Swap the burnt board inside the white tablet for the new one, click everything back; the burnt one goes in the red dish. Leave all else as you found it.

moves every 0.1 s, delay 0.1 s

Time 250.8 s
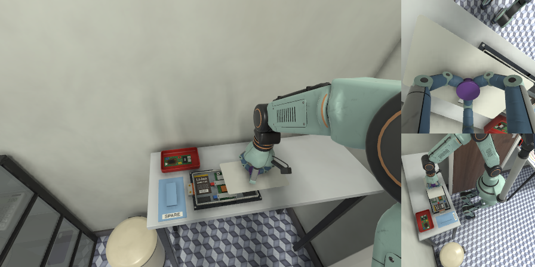C543 R546635348501600500401501485021t500482631i516509631m484509631e552524276

R452501493
R462506495
R476509497
R490507498
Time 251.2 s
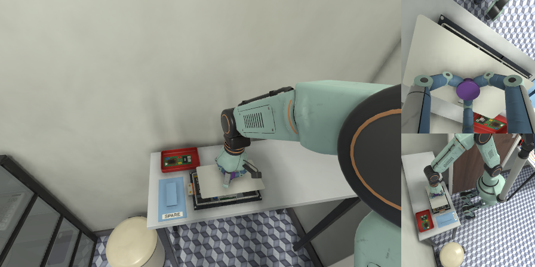C543 R526637345500600500401500484021t500482631i516509631m484509631e546524276

hold
R500500500
hold
hold
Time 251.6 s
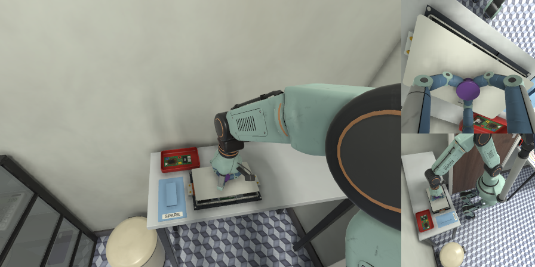C543 R523638345500600500401500484021t500482631i516509631m484509631e545525277

hold
R501508497
R501516495
R501512497
hold
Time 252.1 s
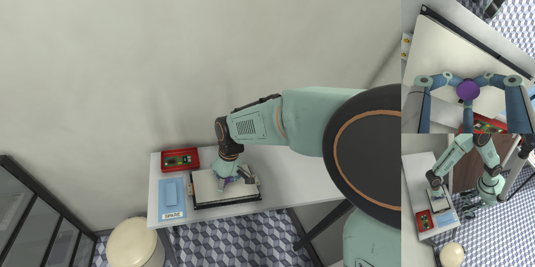C543 R524642344500600500401500484021t500482631i516509631m484509631e545526278

hold
R500503500
R500504500
R500506500
R500508500
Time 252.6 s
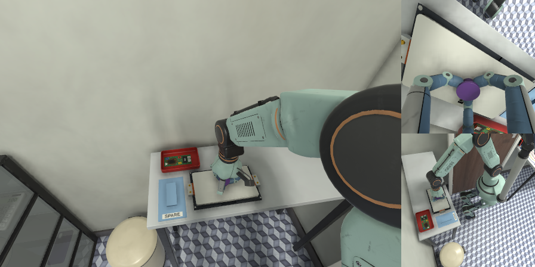C543 R524643344500600500401500484021t500482630i516509630m484509630e544526279

R500509500
R500510500
R500512500
R500513500
R500513500
hold
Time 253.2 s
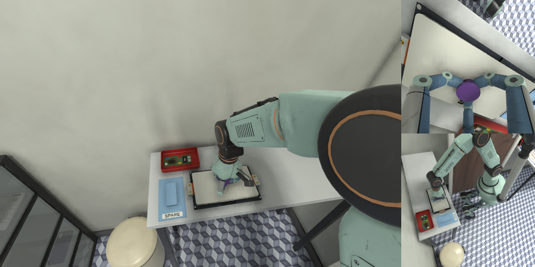C543 R524644344500600501401500485021t500482629i516510628m484510629e544527280

hold
R500510500
R500508500
R500505500
R500503500
R500501500
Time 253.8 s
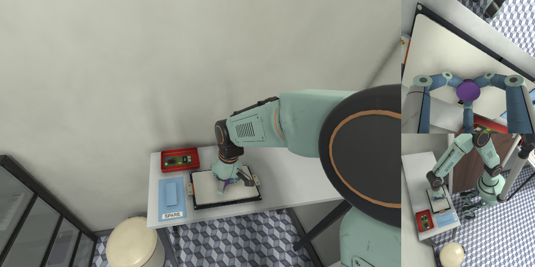C543 R524643344500600500401500485021t500482629i516509629m484510629e544526279

R500499500
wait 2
Rt500505497i492495495m508495495
Rt500502499i497498499m503498499
Rt500499500i501500500m499500500
Rt500497500i503502500m497502500
Rt500495500i504503500m496503500
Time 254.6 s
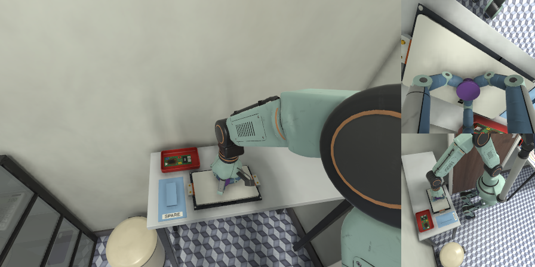C543 R524643343500600500401500484023t500480631i517510631m483510631e545526278

Rt500487502i511506502m489506502
Rt500489502i509505502m491505502
Rt500491501i508505502m492504502
R500500500t500495501i506503502m494503502
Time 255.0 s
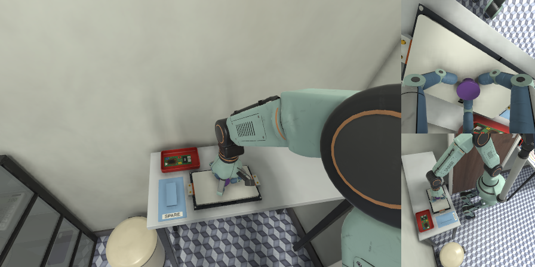C543 R524643343500600500401500484043t500470632i525515631m475515631e545526278

R500496500i506503502m495503502
R500492500t500500501i505502502m495503502
R500488500t500502500i500500501m500500501
R500485499i497499499m502499499
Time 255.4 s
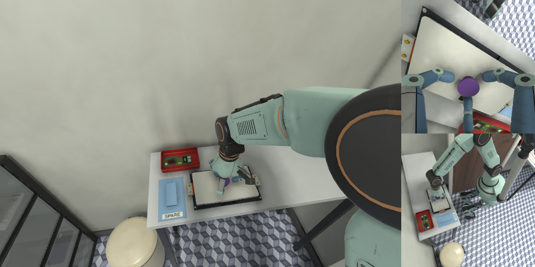C543 R524640343500600500401500484054t500466633i531518634m469518634e545525277

R500476496m503498499
R501467491i498499499
R504462480
R505462471
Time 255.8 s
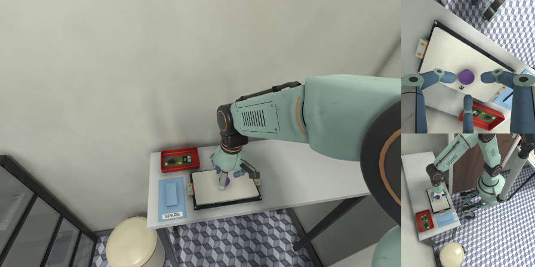C543 R524628340500600500401500484049t500468632i528516633m472516633e547521271

R505468471
R504475476
R502487487
hold
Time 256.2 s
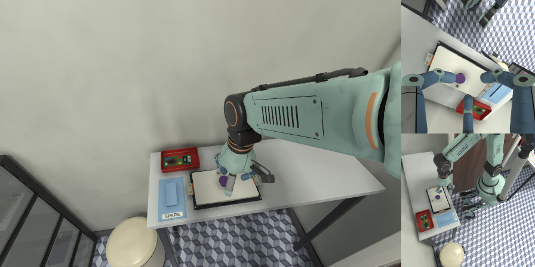C543 R526615329500600501401500484048t500468632i528516633m472516633e551514256

R500500500
hold
R500501501
R499508508
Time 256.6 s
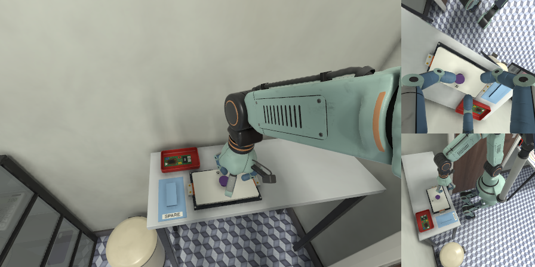C543 R526615328500600500401500484048t500468632i528516633m472516633e551513255

R497515515
R496523523
R495527528500501500500
R496525526
